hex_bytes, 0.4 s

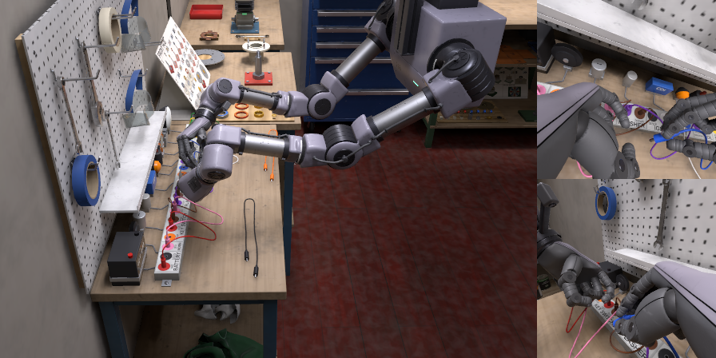R -201 860 1348, 20 77 -61, -83 -19 -52, 3, tips 15 37 124, 21 54 125, 5 57 126, -12 42 56, -28 39 51. L -190 876 1285, 14 56 82, 84 -51 21, 11, tips 15 -28 108, 22 -64 110, 5 -44 70, -11 -41 62, -27 -39 56. Base. Camera 1000, 0 56 83, 100 0 0

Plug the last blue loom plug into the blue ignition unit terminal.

56179B62F808498BF2FFF80C84C7DD7FF7DA7F88007D27EC800800800800800800800800800800800800E4380080080080080080080080080C800800800802806812800800800
